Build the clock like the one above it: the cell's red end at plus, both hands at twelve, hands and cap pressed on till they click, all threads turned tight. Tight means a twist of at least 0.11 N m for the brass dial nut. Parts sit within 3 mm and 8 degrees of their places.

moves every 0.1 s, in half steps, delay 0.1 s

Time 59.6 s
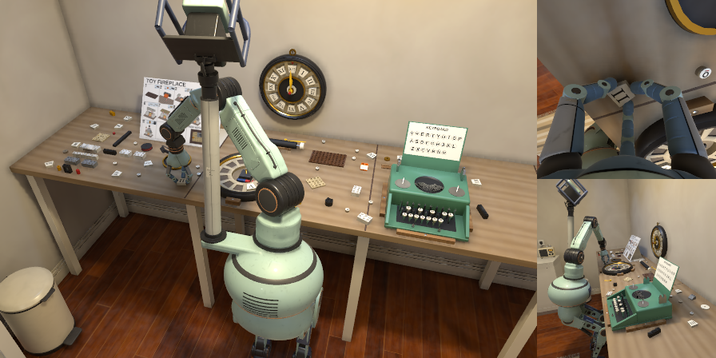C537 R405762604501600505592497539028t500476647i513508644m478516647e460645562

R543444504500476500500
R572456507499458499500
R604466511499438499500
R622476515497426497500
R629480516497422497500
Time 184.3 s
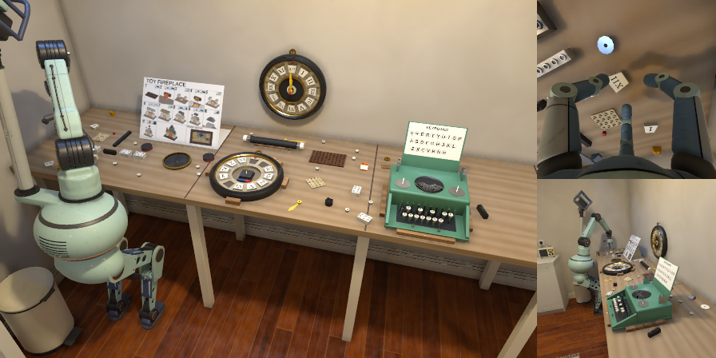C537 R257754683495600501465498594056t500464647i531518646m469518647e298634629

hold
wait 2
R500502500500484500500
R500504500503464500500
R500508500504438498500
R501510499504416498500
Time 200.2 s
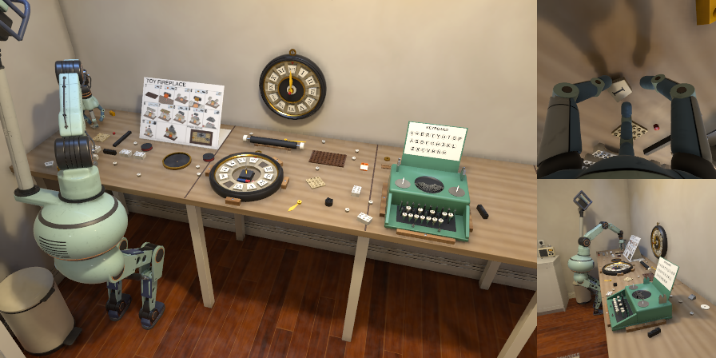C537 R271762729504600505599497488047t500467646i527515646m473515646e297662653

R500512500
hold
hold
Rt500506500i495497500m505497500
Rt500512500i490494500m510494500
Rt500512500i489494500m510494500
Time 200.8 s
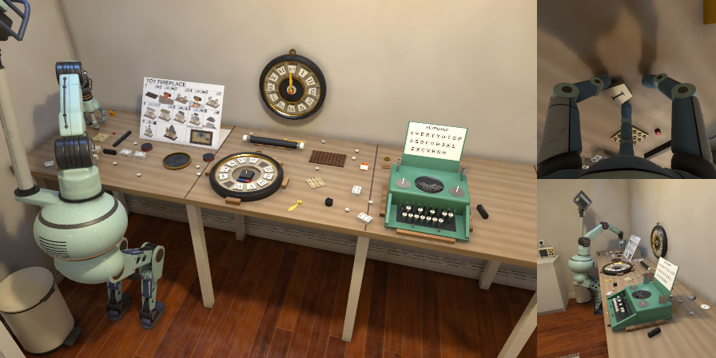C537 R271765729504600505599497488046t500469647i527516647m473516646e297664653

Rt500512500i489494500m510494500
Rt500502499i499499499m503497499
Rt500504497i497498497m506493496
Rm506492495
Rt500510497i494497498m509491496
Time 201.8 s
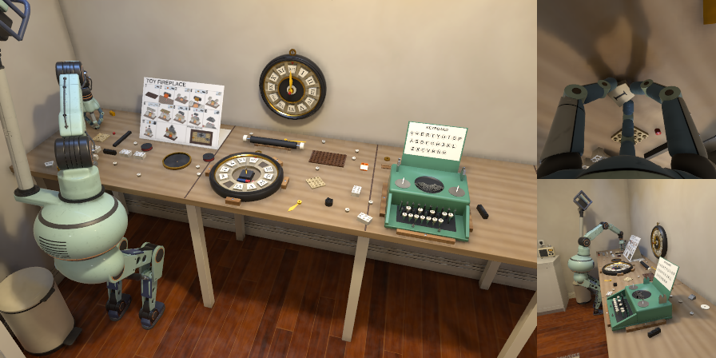C537 R271765729503600505599497488027t500476647i512507644m479516647e297664653

R500478500
R500460497
R501448493499500501500m507488496
R506448481496500502500
R511456467494500503500
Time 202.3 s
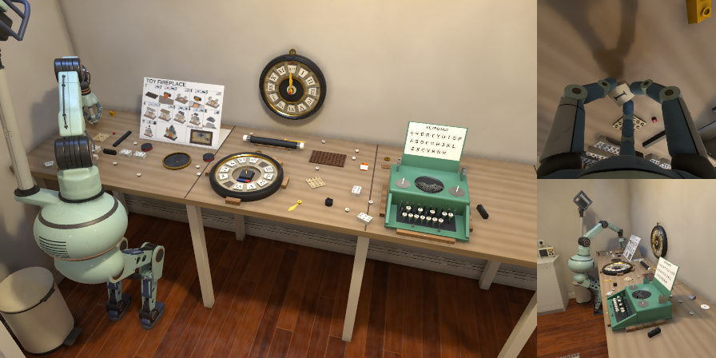C537 R271755728503600504599498488027t500476647i512507644m479515647e298659651

R511470464493500505500
R510484468493500505500
R506496481
hold
hold
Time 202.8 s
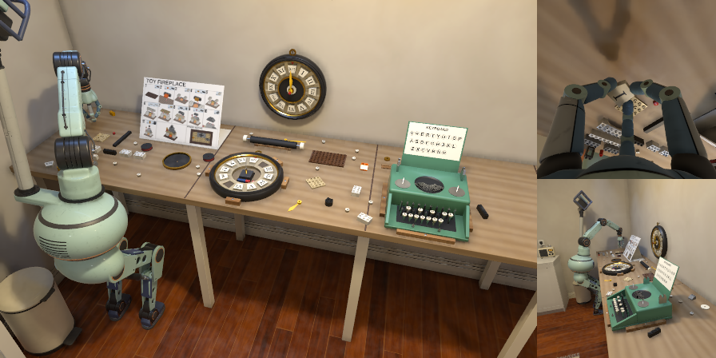C537 R274750721500600500599500488027t500475647i512507644m479515647e301651646

hold
B499498500
B496495500
B492490500
B487484500
Rm506488497 B483478500
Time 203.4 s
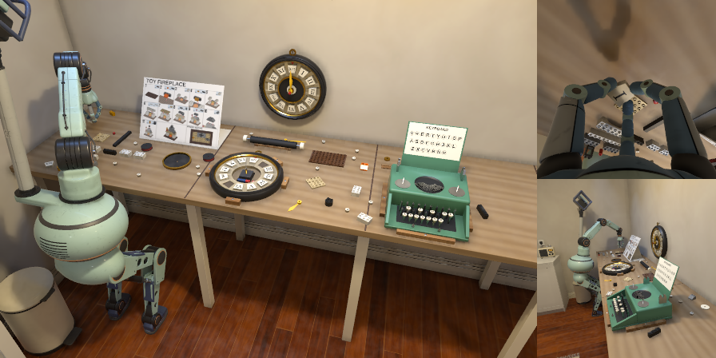C537 R276750718500600499599500488027t500475647i512507644m479515647e304651642

B480475500
B477471500
B474468500
B472465500
Rm509490496 B472464500
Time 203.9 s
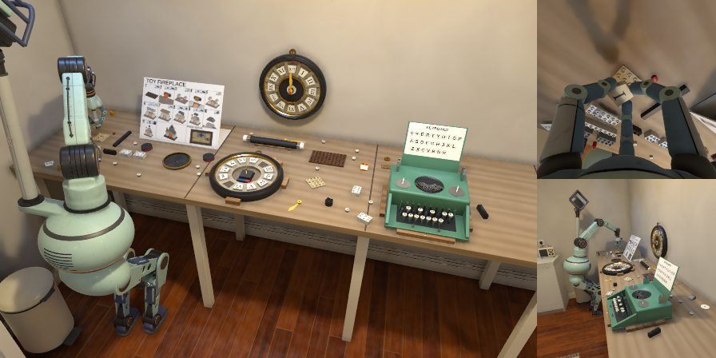C537 R286750704500600499599500488027t500476647i512507644m477514648e313651629

B472464500
B472464500
B473466501
B473467501
B475470500
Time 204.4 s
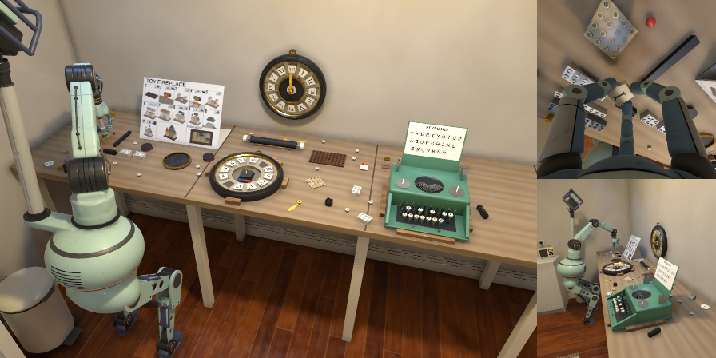C537 R300750684500600500599500488027t500476647i512507644m477514648e327651609

B479473500
B483478500
B486482500
B490487500
B494493500
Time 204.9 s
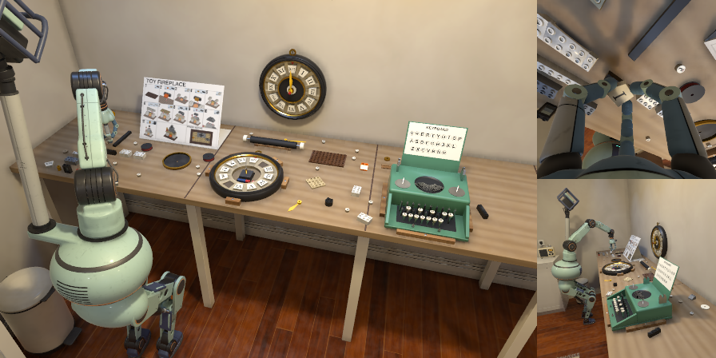C537 R311750668500600500599500488027t500476647i512507644m477514648e338651594

hold
hold
hold
hold
hold
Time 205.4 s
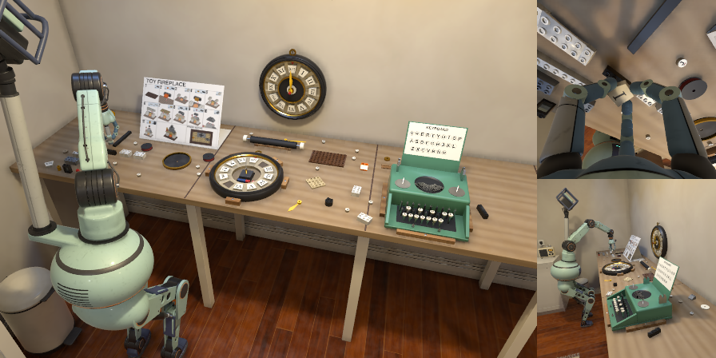C537 R311750668500600500599500488027t500476647i512507644m477514648e339651593

hold
R518500495500492500500
R542498490500480500500
R576496483500464500500
R601496476500452500500
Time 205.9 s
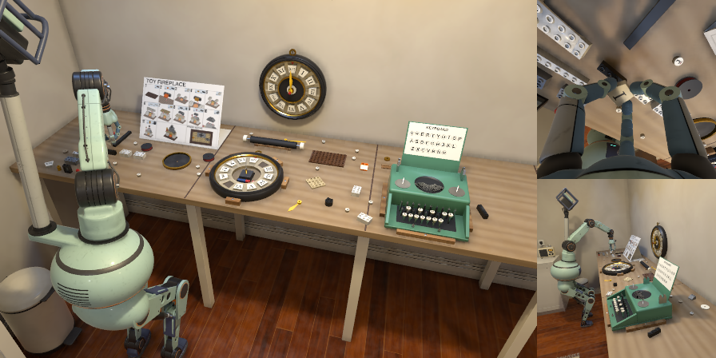C537 R316750666500600500600500495027t500476647i512507644m477514648e341649592

R619496471499444501500
R625494471499442501500
R626494469500440500500m509489495
R626496469499438499500
R628494468499438499500
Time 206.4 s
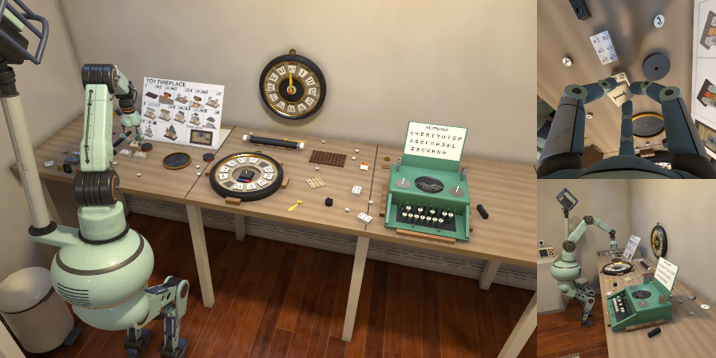C537 R347749659498600499590502544027t500476647i512507644m477514648e356640586

R626494469500440500500
R628496468500440500500
R626496469500438500500
R628494471499438499500
R626494469499438499500
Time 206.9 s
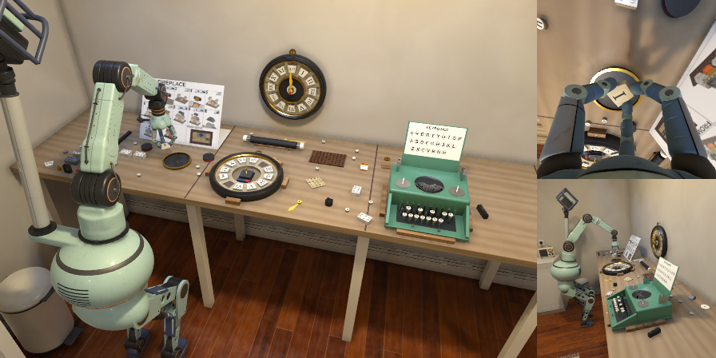C537 R381747651497600499552502586027t500476647i512507644m477514648e369636580

R626494469500438500500
R626496469500440500500
R626496469500440500500
R626496469500438500500
R625494471500438500500
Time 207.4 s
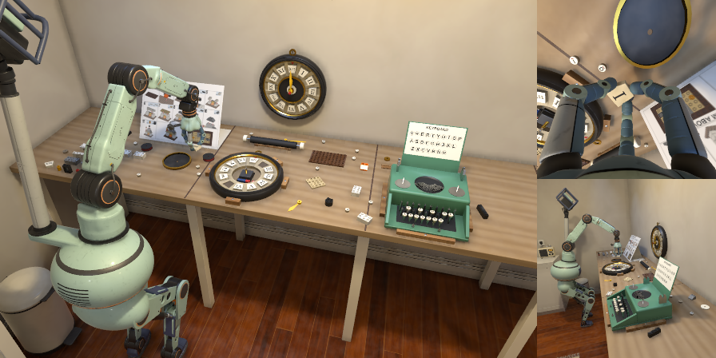C537 R416746642497600498497502600027t500476647i512507644m477514648e383638578

R628494468500438500500
R628494468501440501500
R625496468501440501500
R626496469500438500500
R625496471500438500500
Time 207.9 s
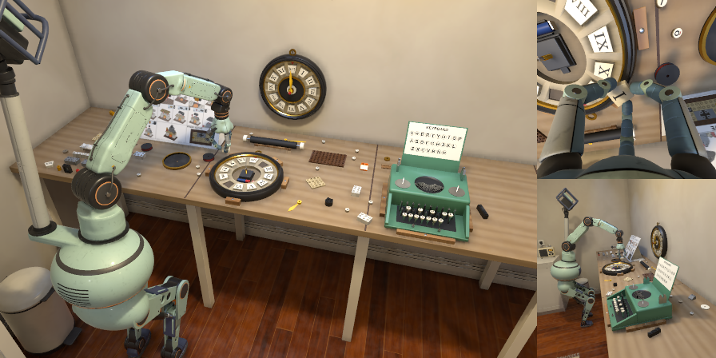C537 R450744634496600497444500583027t500476647i512507644m477514648e399646577

R623502470501440501500
R616512471501444501500
R595528476503454500500
R571544482501464499500
R542546490501478499500
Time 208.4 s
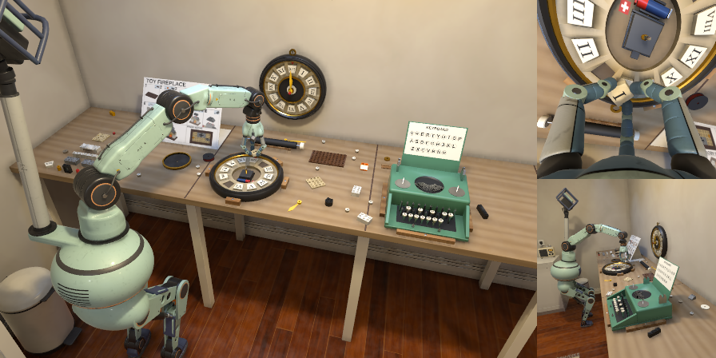C537 R481747627495600496410497544027t500476647i512507644m477514648e418665576

R520540496500490500500
R506526500
R501514501
hold
R500502500501500499500
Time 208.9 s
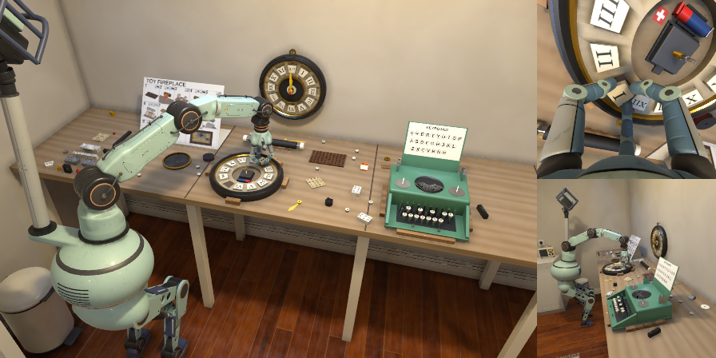C537 R487756625495600496406497534027t500476647i512507644m477514648e423674577

hold
hold
hold
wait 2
R501504499504498496500t500507498i501500501m509490496
R503508497509494490500i502501501m508491496
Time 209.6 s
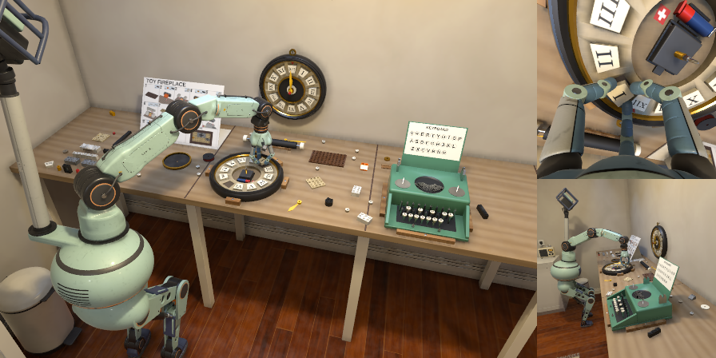C537 R487756625496600497406497534027t500476647i512507644m477514648e422673576

R503510497511492488500
R500510497509492487500
R500510497t500507498m507492497
R499508499
R499506499t500506498i501500500
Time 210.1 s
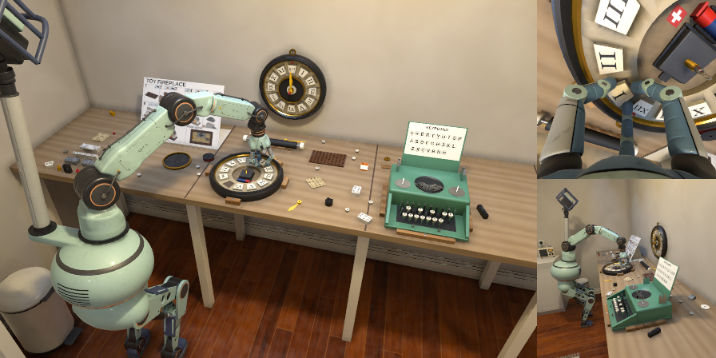C537 R488759625505600504404503529029t500475648i514508645m478515647e419665575

R497502497
R496500496
R497500497499500501500t500505498m505494498
R499500499497500503500t500502499m502498499
Rt500499500i501501500m499501500
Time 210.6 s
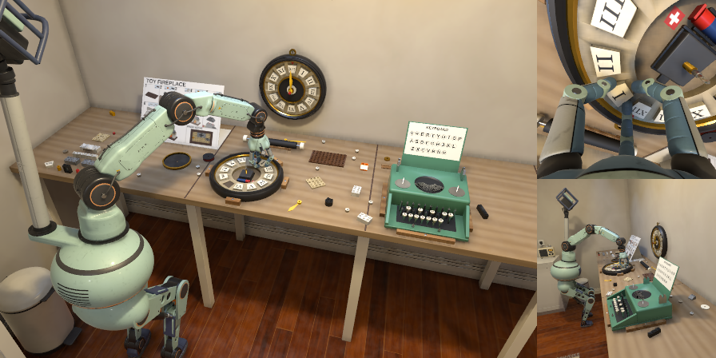C537 R487759624504600503404503529030t500475648i515508645m477514648e419665575

Rt500497500i503502500m498502500
Rt500495500i505503500m496503500
Rt500493499i510506501m493503499
Rt500496499
Rt500499499i507504502m496501499
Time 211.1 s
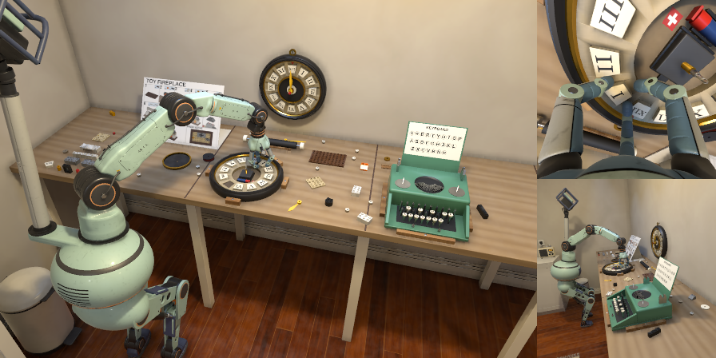C537 R487759624503600503404502529039t500470648i519511645m474517647e419665575

Rm501499500
R500492500m502498500
R500484500t500496500i506503500m499500500
R500474500
R500468500t500496500i505503500
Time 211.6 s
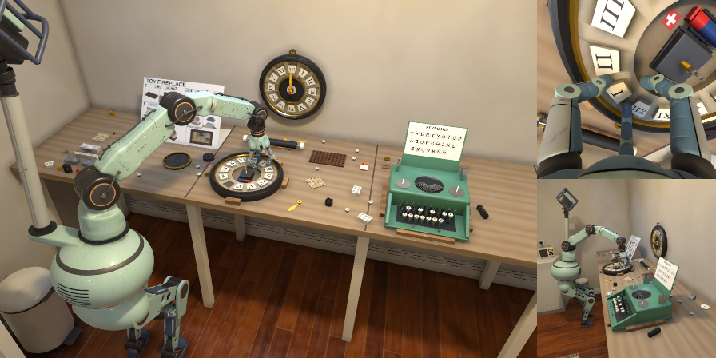C537 R487758624503600503404503529047t500468647i526515647m471517647e419664574

R500472500
R500482500
R500492500
hold
hold
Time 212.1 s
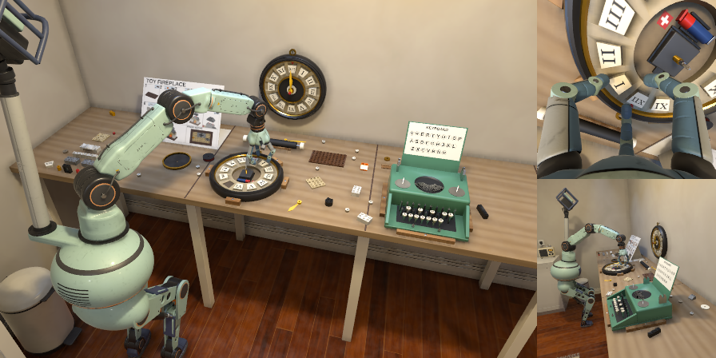C537 R487752624504600503404503529055t500464647i531518647m469518647e418662574

R490488502500504500500
R473474502501510501500
R445466504501518501500
R418468506500528500500
R396478507499536501500
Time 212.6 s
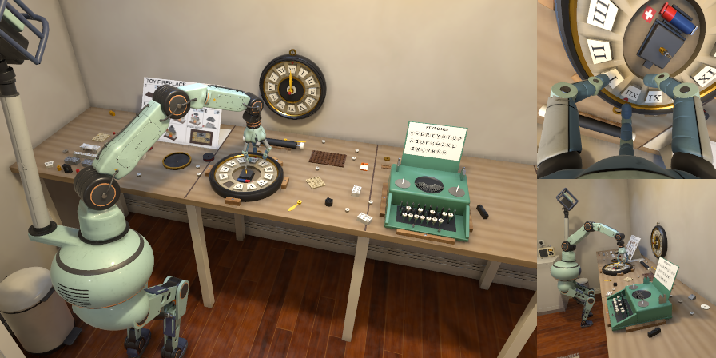C537 R481747624503600503407502536055t500464647i531518647m469518647e413655573

R381492508500542503500
R379502508500544503500
R374504509500544503500
R374504509500544503500
R377504509500544503500
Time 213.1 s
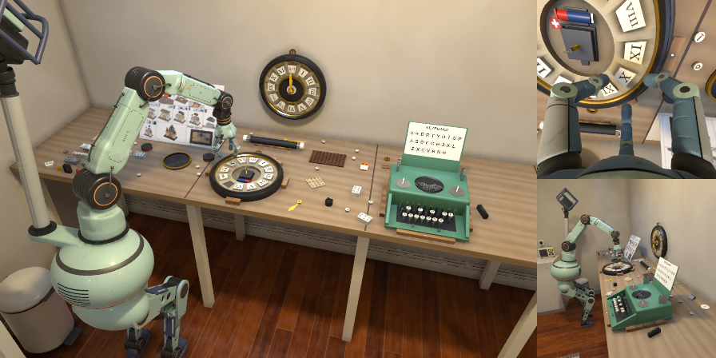C537 R446745627504600502430501571055t500464647i531518647m469518647e391636571

R376504508500544503500
R376504508500544503500
R374504509500544503500
R373506511502546504500
R377506509500544503500
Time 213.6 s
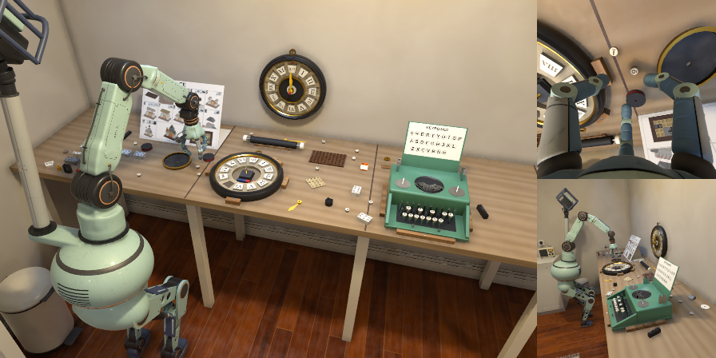C537 R412746628504600501465501593055t500464647i531518647m469518647e376629568

R377504509500544503500
R373504508500544503500
R373504508500546503500
R374506509500546503500
R374506509500546503500
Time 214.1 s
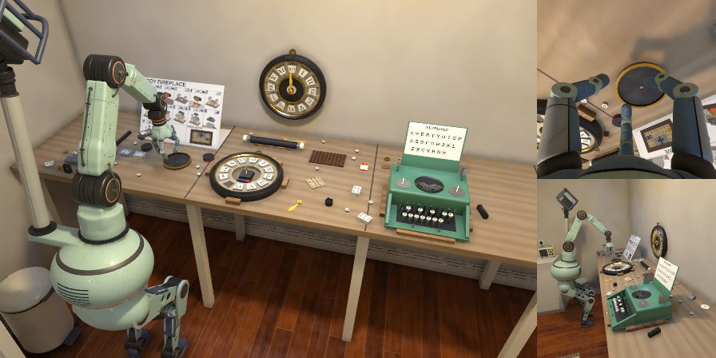C537 R378747630504600499505501600055t500464647i531518647m469518647e365626567

R372506509501544501500
R374504509501544501500
R374504509500546503500
R376504511500544503500
R373506508500544503500
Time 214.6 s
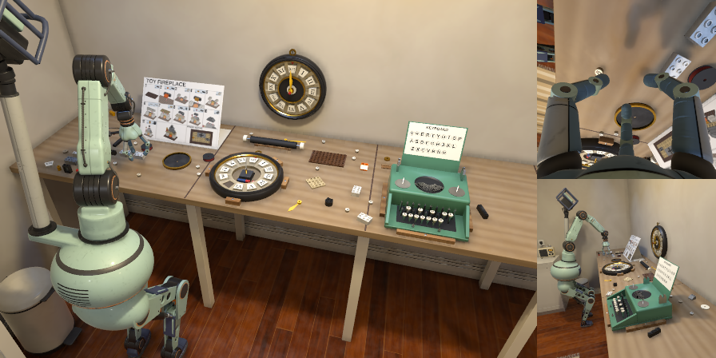C537 R344749632504600498545500589055t500464647i531518647m469518647e354628571

R376506508500546503500
R374506509500546503500
R377504509500544500500
R374504509500544500500
R373506508500544503500
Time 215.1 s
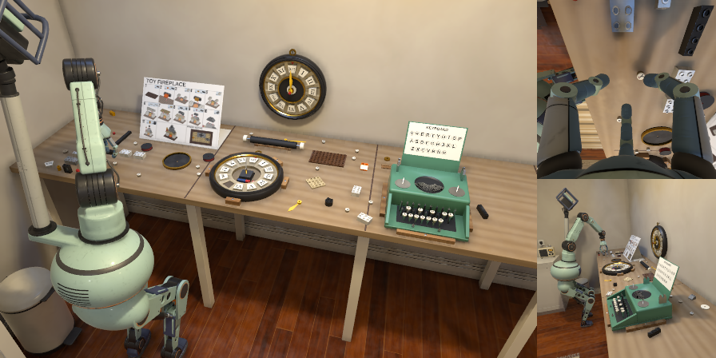C537 R311750634504600497577499563055t500464647i531518647m469518647e339634577

R376506508500544503500
R376504508500546500500
R376504508500546500500
R373506508500544500500
R376506508500544500500
